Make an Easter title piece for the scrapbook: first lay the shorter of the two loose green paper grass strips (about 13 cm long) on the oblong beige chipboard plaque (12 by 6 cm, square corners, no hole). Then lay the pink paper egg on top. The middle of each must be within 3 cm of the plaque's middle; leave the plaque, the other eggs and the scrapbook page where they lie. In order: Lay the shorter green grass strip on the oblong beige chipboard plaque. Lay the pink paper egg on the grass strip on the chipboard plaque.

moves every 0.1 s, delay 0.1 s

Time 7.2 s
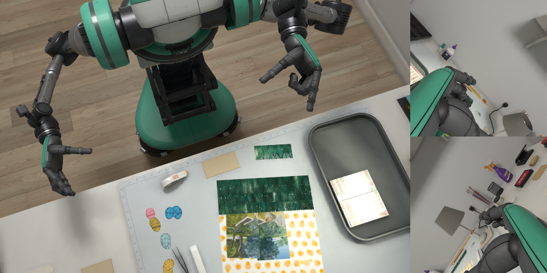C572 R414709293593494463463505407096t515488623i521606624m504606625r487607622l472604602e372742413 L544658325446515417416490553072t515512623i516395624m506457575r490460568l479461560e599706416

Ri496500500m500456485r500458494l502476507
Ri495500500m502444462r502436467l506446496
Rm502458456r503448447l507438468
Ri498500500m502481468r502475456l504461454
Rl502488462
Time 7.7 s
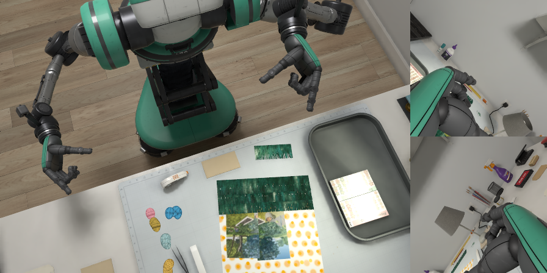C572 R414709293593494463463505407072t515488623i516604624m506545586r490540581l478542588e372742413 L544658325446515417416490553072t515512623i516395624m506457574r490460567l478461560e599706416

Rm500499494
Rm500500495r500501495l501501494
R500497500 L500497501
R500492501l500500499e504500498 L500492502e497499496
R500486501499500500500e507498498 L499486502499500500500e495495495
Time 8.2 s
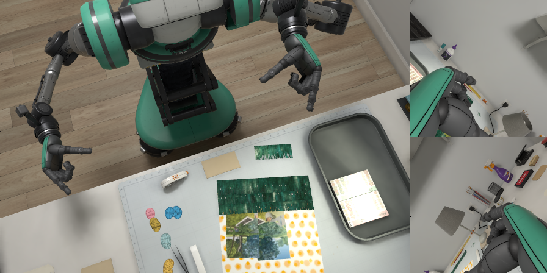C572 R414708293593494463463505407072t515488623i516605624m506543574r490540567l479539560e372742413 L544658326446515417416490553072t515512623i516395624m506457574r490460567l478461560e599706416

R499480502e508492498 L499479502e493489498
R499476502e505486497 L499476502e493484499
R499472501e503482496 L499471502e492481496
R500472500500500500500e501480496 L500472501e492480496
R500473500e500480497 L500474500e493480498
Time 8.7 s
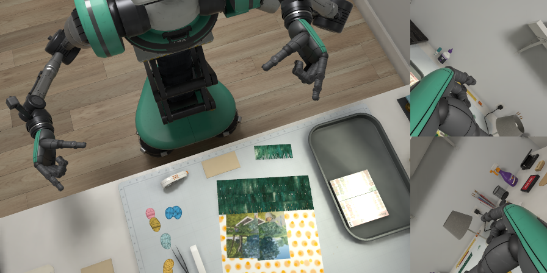C572 R413696294593493463463504407072t515488623i516605624m506543574r490540566l479539560e375738411 L544646327446514417416491553072t515512623i516395624m506457574r490460567l478461560e596700414

R500477500e501481499 L500478499e494482502
R500479500e501481499 L500479500e494482502
R500480500e502481500 L500479500e494483503
R500478500e501480499 L500478500e494482502
R500477500e501480499 L500478500e493482501
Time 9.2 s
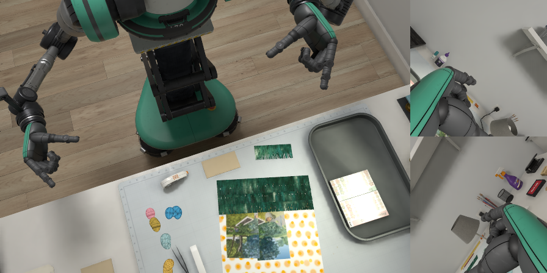C572 R413684294593493463463504407072t515488623i516605624m506543574r490540566l479539560e375728410 L544634327446515417416490553072t515512623i516395624m506457574r490460567l478461560e593691414

R500479500e501480499 L501479500e494482502
R500479500e501480499 L501479499e494482501
R501479500e501480499 L500478499e493482500
R500478499e502480499 L500478499e493482499
R500479499e502480499 L500479500e493482500
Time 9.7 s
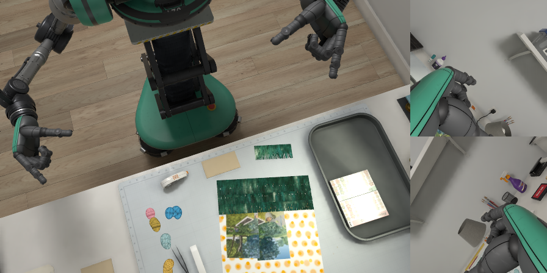C572 R414673294593493463463504407072t515488623i516605624m506543574r490540566l479539560e376718409 L544623326446515417416490553072t515512623i516395624m506457574r490460567l478461560e589682414

R500480500e502480499 L501480500e494483501
R500479500e502481499 L501480499e493484499
R500479500501500500500e502481499 L500479499e492484497
R500480499e503480499 L500480499e492484497
R501481499e504480500 L500481499e492485498
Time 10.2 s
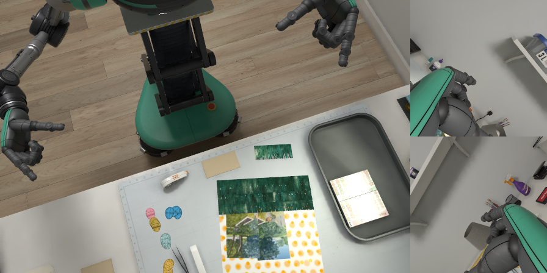C572 R414663294593493463463505407072t515488623i516605624m506543574r490540566l479539560e377708409 L544613326446515417416490553072t515512623i516395624m506457574r490460567l478461560e586673414

R500483500e505481501 L501485499501500500500e491488500
R500488500e506485501 L501489499e491493498
Re505493501 Le491500496
L500499499
hold
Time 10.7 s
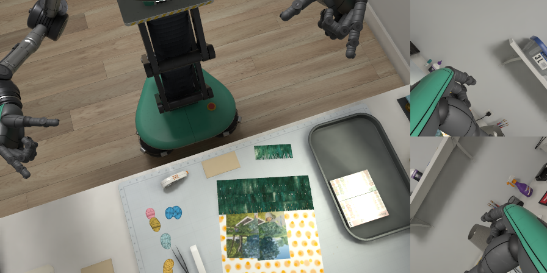C572 R414658294593493463463505407072t515488623i516605624m506543574r490540566l479539560e379700409 L544607326446516418416490553072t515512623i516395624m506457574r490460567l478461560e581669413

hold
hold
hold
Rt500504501i500497501 L501511500501501496500t500496501i500503501
Rt500505501i500496501 L503524499503502492500t500495501i500504501
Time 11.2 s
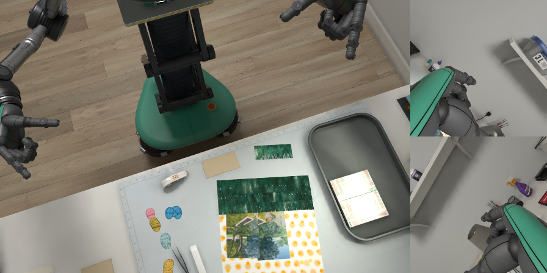C572 R414658293593494463463505407072t515488623i516605624m506543574r490540566l479539560e379701409 L544608325446516417416490553072t515512623i516395624m506457574r490460567l478461560e581669412

Rt500504501i500496501 L504538499504503487500t500496501i500504501
Rt500507501i500494501 L505545500505504484500t500493501i500506501
Rt500506500i500493500 L505550499506505482500t500494500i500507500
L505551499506506482500
Rt499504500i499495500 L505551499506506482500t499496500i499505500
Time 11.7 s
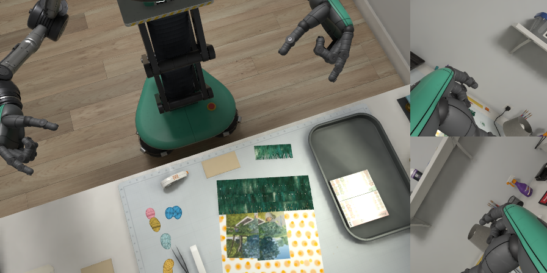C572 R414657293593494463463505407056t515498624i516595625m506543574r490540566l479539560e379701409 L547632325447538424420508560056t515502624i516405625m506457574r490460567l478461560e583676429

Rt499505500i499494500 L505550499506505482500t499495500i499506500e504500533
Rt500506500i500494500 L504550498506505482500t500494500i500506500e504497528
Ri500495500 L504551498506505482500i500505500e503496525
Rt500505500i500495500 L504552498506505483500t500495500i500505500e502497521
Rt500505500i500494500 L504551498506505482500t500495500i500506500
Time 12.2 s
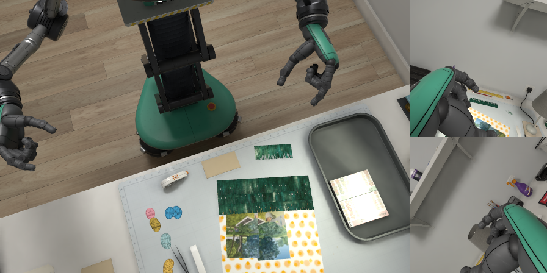C572 R414657293593494463463505407046t515504624i515588625m506543574r490540566l479539560e379701409 L549656325454559433430523568046t515496624i515412625m506457574r490460567l478461560e584676441

Rt500505500i500495500 L504551498506505482500t500495500i500505500
Rt500504500i500495500 L504551498506505482500t500496500i500505500
Rt500504500i500495500 L504551498506505483500t500496500i500505500
Rt500504500i500495500 L504551498506505483500t500496500i500505500
Rt500504500i500495500 L503551498505505482500t500496500i500505500
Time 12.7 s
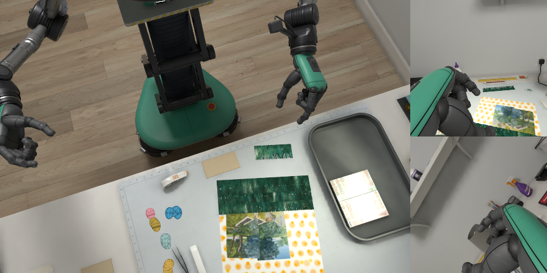C572 R414657293593494463463505407036t515511624i515579625m506543574r490540566l479539560e379701409 L552683324470577443446535577036t515489624i515421625m506457574r490460567l478461560e584676447

Rt500504500i500495500 L503552499505505482500t500496500i500505500
Rt500504500i500495500 L503552499506505482500t500496500i500505500e495508498
Rt500504500i500495500 L503552498506505482500t500496500i500505500e494509496
Rt500504500i500495500 L503552498506505482500t500496500i500505500e492512494
Rt500504500i500495500 L503552498506505483500t500496500i500505500e490514494
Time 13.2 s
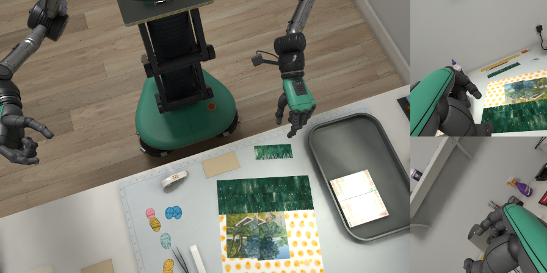C572 R414657293593494463463505407026t515517624i515572625m506543574r490540566l479539560e379701409 L554710324491588453466541584026t515483624i515428625m506457574r490460567l478461560e581680447

Rt500504500i500495500 L504551497509505486500t500496500i500505500e492512489
Rt500504500i500495500 L505549495513504490500t500496500i500505500e494508482
Rt500505500i500495500 L506542493516503495500t500495500i500505500
Rt500505500i500495500 L507535492518502499500t500495500i500505500
Rt500505500i500495500 L508529491519501502500t500495500i500505500
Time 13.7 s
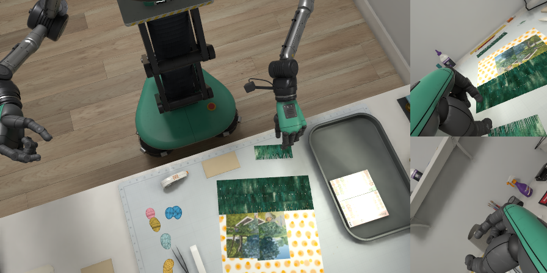C572 R414657293593494463463505407017t515523624i516565626m506543574r490540566l479539560e379701409 L557734322504596472479528594017t515477624i516435626m506457574r490460567l478461560e578685440

Rt500505500i500495500 L508525492519500503500t500495500i500505500
Rt500505500i500495500 L506520493516500503500t500495500i500505500
Rt500505500i500495500 L504516494513500503500t500495500i500505500
Rt500505500i500496500 L503512495510500502500t500495500i500504500
Rt500505500 L503508497507500502500t500495500
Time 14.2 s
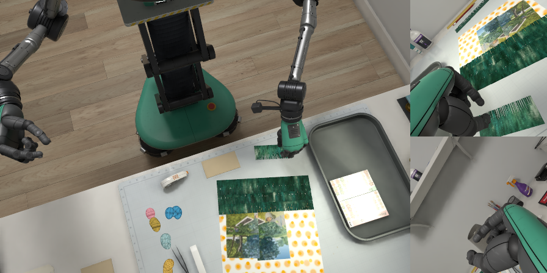C572 R414657293593494463463505407006t515530624i516558626m506543574r490540566l479539560e379701409 L560745320500600500479500598006t515470624i516442626m506457574r490460567l478461560e576685427

Rt500505500 L502504499504500501500t500495500
Rt500505500 Lt500495500
Rt500503499i501496499 Lt500497499i501504499r500500499l501500499
Rt500508497i501491497m500500498r500501498l500500498 Lt500492497i501509497m500500498r500500498l501500498
Rt500501500i500501500m500500501r500500499l501500500 Lt500499500i500499500m500500501r500500499l501500500
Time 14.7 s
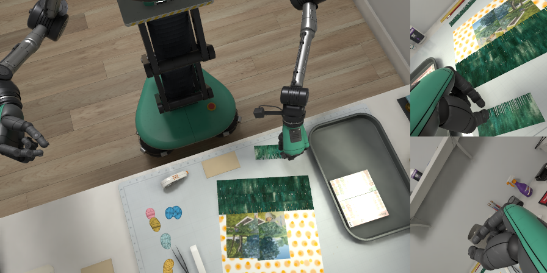C572 R414657293593494463463505407000t515537624i516554625m506543574r490540566l479539560e379701409 L561747319499600505479495598000t515463624i516446625m506457574r490460566l479461560e575685423

Ri500503501m500500501 Lt502519501m500500501
Rr500500501l500500501 Lt503528502i499496501r500500501l500500501
Lt503529501
Lt501523499
Lt499515499
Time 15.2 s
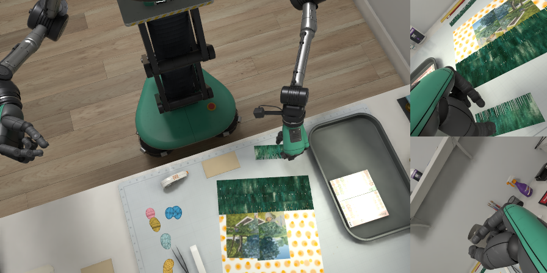C572 R414657293593494463463505407000t515537624i517556626m506543575r490540566l478539559e379701409 L561747319499600505479495598024t518489625i516444625m506457575r490460566l479461560e575685423

Lt499510499
hold
Lt500502500
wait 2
L494505502
L489510505
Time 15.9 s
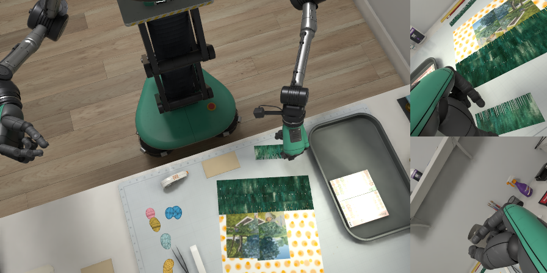C572 R414657293593494463463505407000t515537624i517556626m506543575r490540566l478539560e379701409 L561747319499600505479495598036t517501624i516444625m506457575r490460566l479461560e575685423

L486512506
L489510505
L493511503
L497513501
L500513500
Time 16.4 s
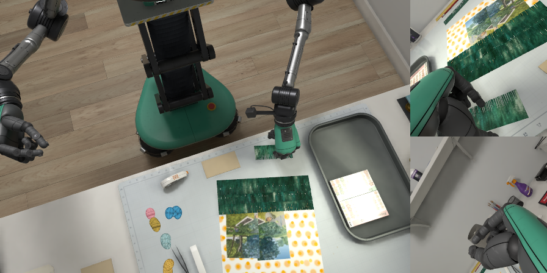C572 R414657293593494463463505407000t515537624i517556626m506543575r490540566l478539560e379701409 L556752322499600505479495598036t517501624i516444625m506457575r490460566l479461560e573687424

L500511500
L500506500
hold
hold
hold
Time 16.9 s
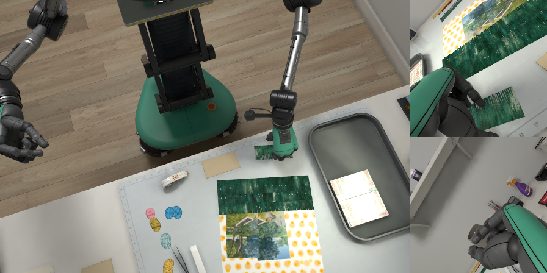C572 R414657293593494463463505407000t515537624i517556626m506543575r490540566l478539560e379701409 L556757322499600505479495598036t517501624i516444625m506457575r490460566l479461560e571689424

L500502500
L500504500
hold
hold
L500500500
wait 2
L500502500
L500504500
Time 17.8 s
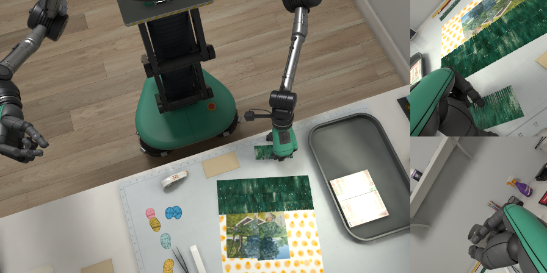C572 R414657293593494463463505407000t515537624i517556626m506543575r490540566l478539560e379701409 L556758322499600505479495598036t517501624i516444625m506457575r490460566l479461560e571689424

hold
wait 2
L497503508
L494503515
L492504522
L491504526
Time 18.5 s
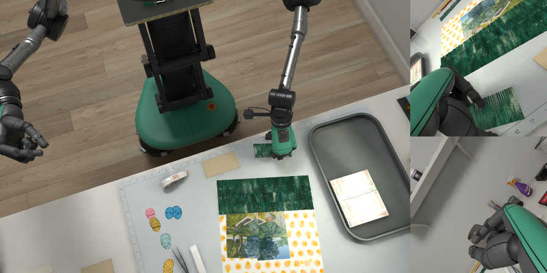C572 R414657293593494463463505407000t515537624i517556626m506543575r490540566l478539560e379701409 L555758324499600504479495598036t517501624i516445625m506457575r490460566l479461560e571689426

L492504527
L493504524500500500500e507496518
L495505520494500498500
L496506517487500497500
L496506516483500496500
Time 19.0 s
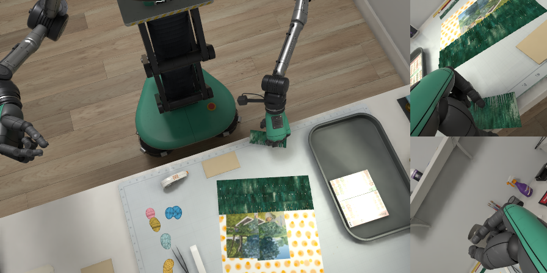C572 R413657293593493463463505407000t515537624i517556626m506543575r490540566l478539560e379701409 L551758334500600501479499598036t517501624i516445625m506457575r490460566l479461560e574688435

L497507514482500496500
L497507511481500496500
L498507509481499496500i500501500
L498507507481499496500e471519530
L499507506483500496500e466520527
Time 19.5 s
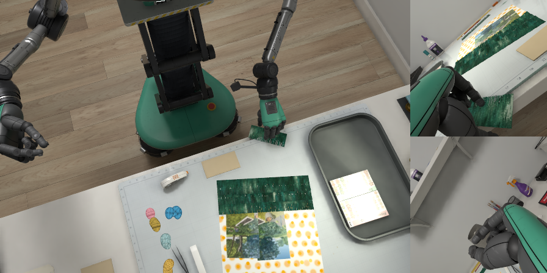C572 R414657294593493463463505407000t515537624i517556626m506543575r490540566l478539560e379701409 L550759338506595469480532593037t517501624i516442626m506457575r490460566l479461560e569693452

L500506505489500497500e474514518
Le486507509
hold
R501500499
hold
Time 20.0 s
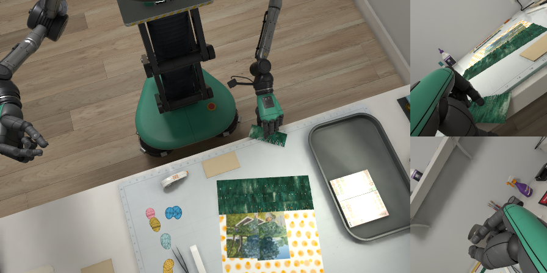C572 R413657294593493463463505407000t515537624i517556626m506543575r490540566l478539560e379701409 L550760339510588453481548586038t517501624i515441626m506457575r490460566l479461560e559698459

Lt500482500
Lt500476500
hold
Lt500490500
hold
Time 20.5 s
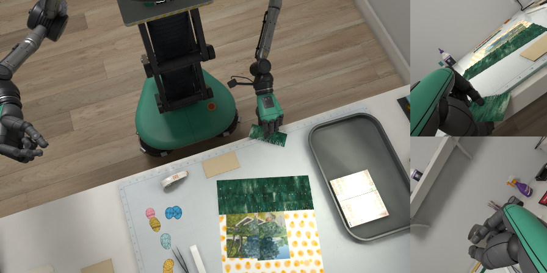C572 R413657293593493463463505407000t515537624i517556626m506543575r490540566l478539560e379701409 L550760339510588453481548586015t517479625i515441626m506457575r490460566l479461560e559698459

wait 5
L500503502t498494499
L500503503
L500503503t498494500
L499503503t499495500
L498499502t500496500
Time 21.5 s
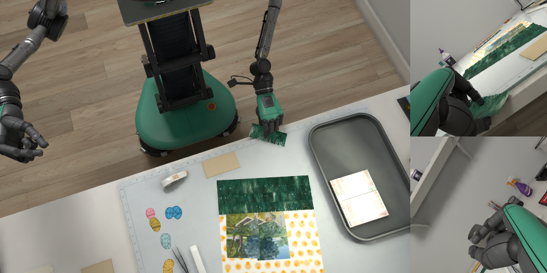C572 R414657293593493463463505407000t515537624i517556626m506543575r490540566l478539560e379701409 L550760340510588453481548586010t515473624i515440627m506457575r490460566l479461560e559698460

L498496501t500495500
L499495500t500495500
L500495500t500495500
L500496500t500495500
L500497500t500495500
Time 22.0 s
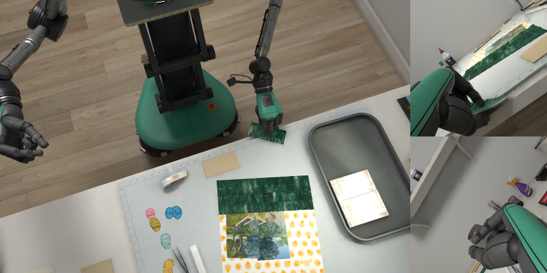C572 R414657293593494463463505407000t515537624i517556626m506543575r490540566l478539560e379701409 L549758340510588454481547586002t515466624i516443626m506457575r490460566l479461560e560697460

L500498500t499495500
L500498500t499495500
L500497500t500495500
L500495500t500494500
L500491499t500494500
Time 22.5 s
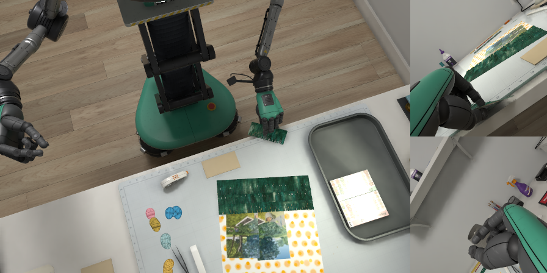C572 R414657293593494463463505407000t515537624i517556626m506543575r490540566l478539560e379701409 L549757340510588454481547586000t515460625i516443626m506457575r490460566l479461560e561697460

L500488498
L501486496t501497499i501505499m500500499
L502484492t501494498i502509498m500500497r500500498l500500498
L503484489r500500497
L502486489i501508498m500500497l501500497
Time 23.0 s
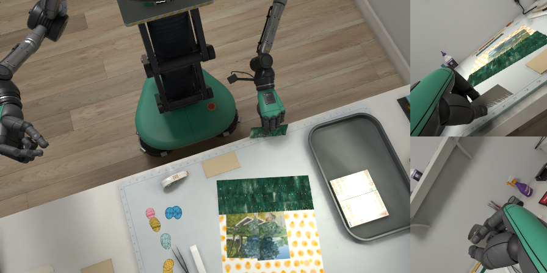C572 R414657293593494463463505407000t515537624i517556626m506543575r490540566l478539560e379701409 L550751339510588454481547586000t515457625i516444626m506457573r490460566l479461559e564695459

L501492493m500500497r500500497
Lr500499498l501499498
Lm500500498r500499498
Ll500499499
hold
L496496496l500500499
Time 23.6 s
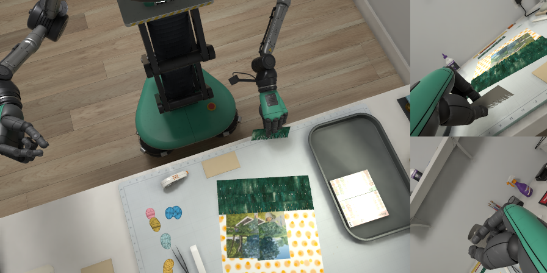C572 R414657293593494463463505407000t515537624i517556626m506543575r490540566l478539560e379701409 L550748336510588454481547586000t515458626i516444626m506457569r490459562l479460556e566694457

L488489488500499500500
L475484480499496500500e489512481
L462485475499494500500
L454489474499492500500
L450495474499491499500
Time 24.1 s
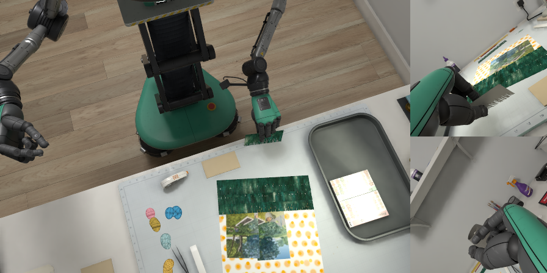C572 R414657293593494463463505407000t515537624i517556626m506543575r490540566l478539560e379701409 L542743329512588454477548585000t515458626i516444626m506457569r490459561l479460555e562698450

L448500475499490499500e447524468
L447504476499490500500e447518467
L454509479499492500500e454511470
L465517484499495500500e472505474
L478520489499497500500e488500478
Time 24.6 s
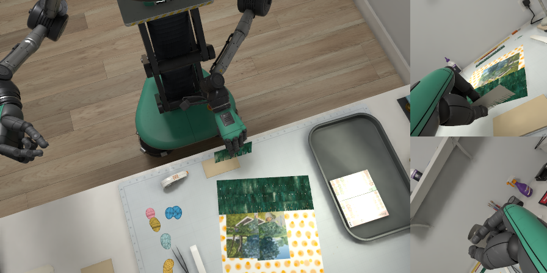C572 R414657293593494463463505407000t515537624i517556626m506543575r490540566l478539560e379701409 L517743317520587455465549579000t515458626i516444626m506457569r490459561l479460555e537709435

L488518493499498500500e494499485
L493513496500499500500
L495510498
L496505499
L498502499
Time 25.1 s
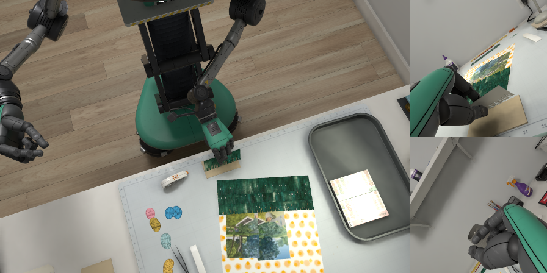C572 R414657293593494463463505407000t515537624i517556626m506543575r490540566l478539560e379701409 L510751313522587455462550578000t515458626i516444626m506457569r490459561l479460555e532709428

hold
hold
hold
hold
R503506498499499505500
R506512496498498509500 Lt500502500i500499500m500500501r500500501l500500501
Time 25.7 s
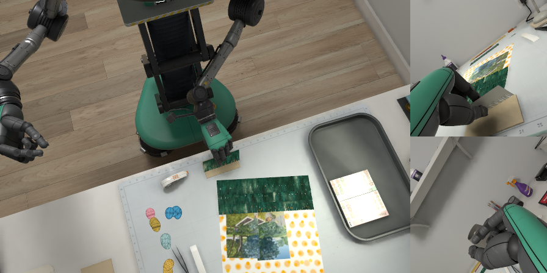C572 R414657293593494463463505407000t515537624i517556626m506543575r490540566l478539560e379701409 L509752313522587455462550578000t515458626i516444626m506457569r490459561l479460555e532709427

R509519494497498514500 L500500501t500519501i499484501m500500502r500500502l500500502
R510523494496497516500 L499498502t500529500i499475500m500501504l500500503
R511525493495497518500 L498497504t500525499i499479499r500500502l500500502
R512525493495497519500 L497495506t500517498i500485498m500500502r500500502l500500502
R512525493496497519500 L496494508m500499502r500500502
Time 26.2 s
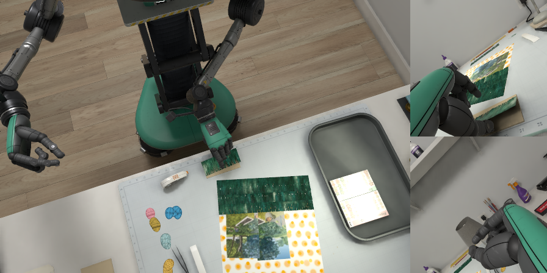C572 R418669290593516467468490406000t515537624i517556626m506543575r490540566l478539560e377699407 L509751314522587455462550578029t515484626i515422626m506457573r490459564l478460558e532709428

R512525493496496519500 L496491509r500500502
R512525493496496518500 L496486509l501501501
R512525493495497518500 L497480508
R512526493495497518500 L498473506
R513525493495497519500 L501469506
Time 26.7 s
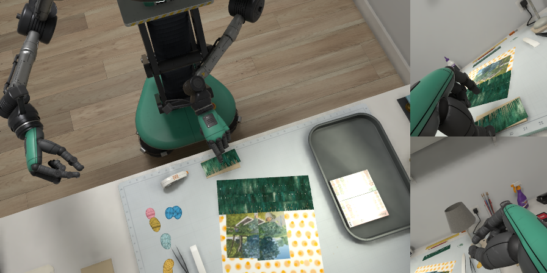C572 R424683287586542470480474405000t515537624i517556626m506543575r490540566l478539560e374697403 L507744318521587455462550578038t515489624i515417625m506456574r490459566l479461559e532710432

R513526493496497519500 L513470506499505500500e522497508
R513525493496497519500 L526475507499511500500
R514525493496497518500 L538482507499515499500
R514525493495497518500 L541487508498517499500
R514526493495497519500 L543491508498518500500
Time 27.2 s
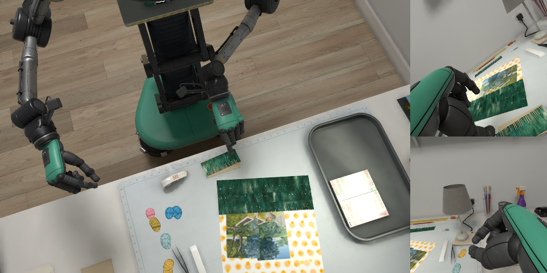C572 R430697283570565471496463407000t515537624i517556626m506543575r490540566l478539560e371695398 L517732321515586451474551582038t515489624i515417625m506456574r490459566l479461559e545707437

R513526493495496519500 L541492507498517500500
R513526493496496518500 L535493506499515500500
R513526494496497518500 L528495505499512500500e537470509
R514526494495497519500 L520496503499508500500
R515526494495497519500 L514497502500505500500
